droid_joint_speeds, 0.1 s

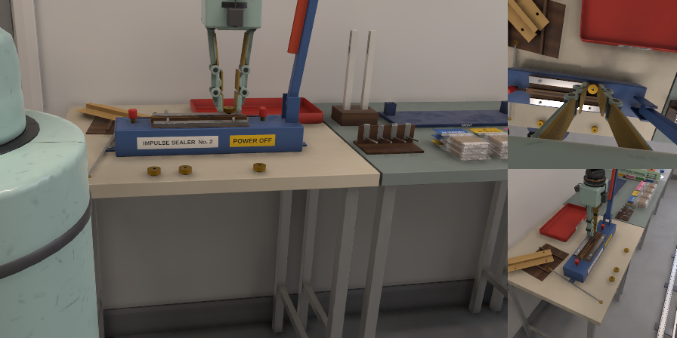R joints 31 46 106 0 28 -32, 682 -396 100, 1 0 -100, 1 -100 0, 28. Torso joints 164. Base. Camera -530 -195 408, 91 -20 -36, -20 -98 4

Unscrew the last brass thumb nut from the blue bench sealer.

[0.04, 0.03, -0.08, 0.00, 0.05, -0.04, 0.85, 0.000, -0.003, 0.001, 0.01]
